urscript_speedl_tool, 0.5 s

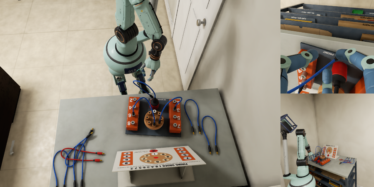R 48 1074 728, -21 95 -22, 91 11 -39, 34, tips 0 -25 147, 21 12 147, -22 13 147. Base. Camera 1213, 0 87 49, 100 0 0

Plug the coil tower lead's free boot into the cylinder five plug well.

speedl(in_tool([-0.041, -0.011, 0.017, -0.20, 0.43, 1.09]), a=5)
rq_move(194)
set_thumb([0.000, 0.000, 0.000])
set_index([0.000, 0.000, 0.000])
set_middle([0.000, 0.000, 0.000])
set_base([0.000, 0.000, 0.000])
